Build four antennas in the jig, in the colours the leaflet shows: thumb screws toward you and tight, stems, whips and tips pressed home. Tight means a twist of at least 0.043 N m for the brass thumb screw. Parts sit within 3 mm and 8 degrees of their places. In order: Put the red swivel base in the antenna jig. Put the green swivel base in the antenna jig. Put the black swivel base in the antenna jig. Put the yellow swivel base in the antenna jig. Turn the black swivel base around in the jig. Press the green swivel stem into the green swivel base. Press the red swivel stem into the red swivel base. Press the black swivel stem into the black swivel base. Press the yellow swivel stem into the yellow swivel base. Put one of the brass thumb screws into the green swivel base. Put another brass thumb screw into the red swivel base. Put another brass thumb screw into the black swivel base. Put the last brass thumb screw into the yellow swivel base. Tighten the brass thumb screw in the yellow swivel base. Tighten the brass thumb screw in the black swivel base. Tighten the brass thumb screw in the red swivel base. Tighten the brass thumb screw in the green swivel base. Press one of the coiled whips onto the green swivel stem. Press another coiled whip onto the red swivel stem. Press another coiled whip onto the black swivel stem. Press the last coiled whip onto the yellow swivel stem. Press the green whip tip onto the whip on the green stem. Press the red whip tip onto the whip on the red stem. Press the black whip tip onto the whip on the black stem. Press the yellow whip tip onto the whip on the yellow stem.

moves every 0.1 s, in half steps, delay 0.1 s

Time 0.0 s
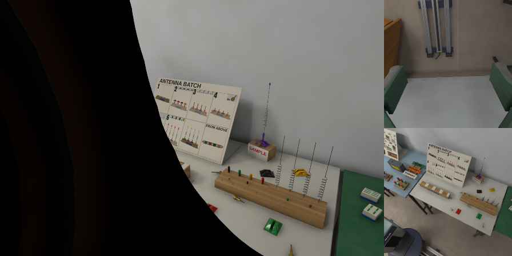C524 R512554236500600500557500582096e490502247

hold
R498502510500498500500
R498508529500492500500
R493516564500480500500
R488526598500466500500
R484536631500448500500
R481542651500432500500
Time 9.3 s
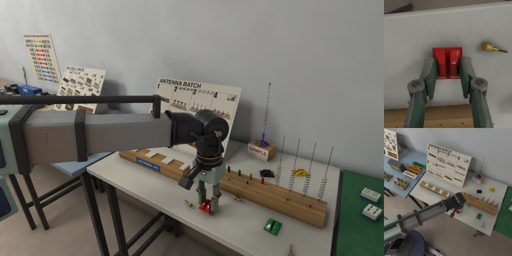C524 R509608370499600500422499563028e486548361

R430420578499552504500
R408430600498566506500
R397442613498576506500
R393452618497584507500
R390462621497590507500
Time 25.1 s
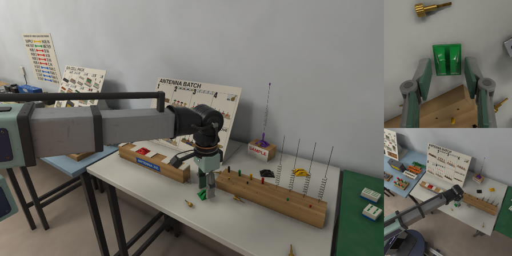C524 R509613385500600500459500591040e487553374

hold
hold
hold
hold
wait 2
R500500500500500500490
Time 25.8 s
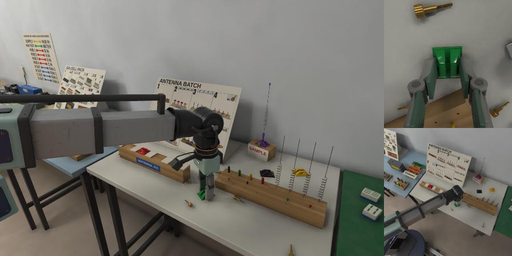C524 R509614385500600500459500591027e487554374

hold
hold
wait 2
R500484500
R497464501
R485438511500506500500
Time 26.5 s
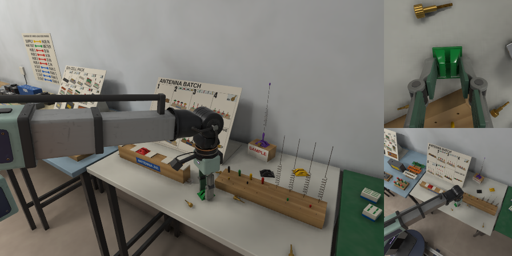C524 R509614385500600500459500591027e487554374

R467422526499514502500
R436418551499526502500
R408420572500536504500
R384432591500544506500
R372444601500552506500
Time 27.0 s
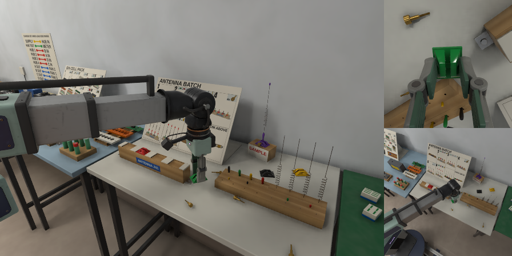C524 R499599393499600500471500596027e476540382

R366456605497556507500
R365464607497560507500
R363470608496562509500
R362474610496564509500
R360480609496562509500
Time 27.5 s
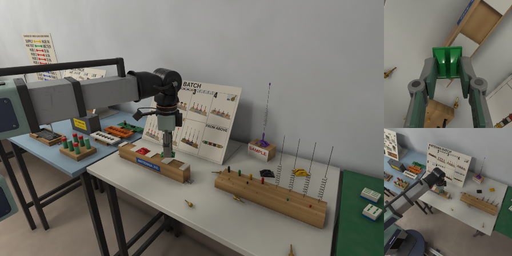C524 R473591414495600499509501600027e456534400

R360486609495560509500
R360496609495556507500
R365506607495552507500
R381526594496542505500
R405544575498534506500
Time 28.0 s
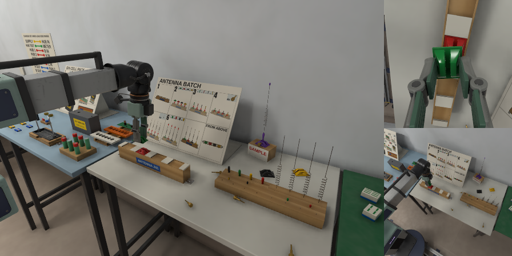C524 R449589433490600499543505590027e439533414

R439554547499522504500
R469552527
R488536510
R497520503500502500500
hold
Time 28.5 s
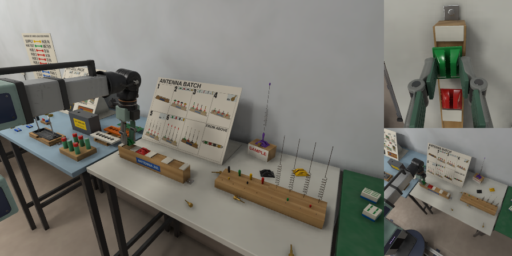C524 R437598442488599499556508583027e430541422

hold
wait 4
R500502500
R500508500502500501500
R500512500
R500512500
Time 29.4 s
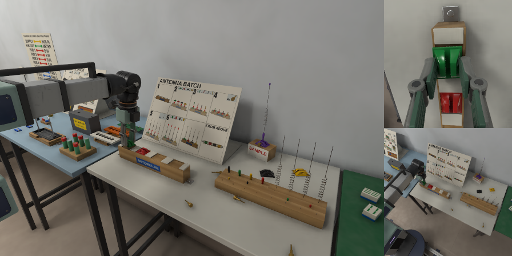C524 R437599443488599499556507582027e430541422

R502510501
R503508499
hold
R504502500
R504502501501502498500
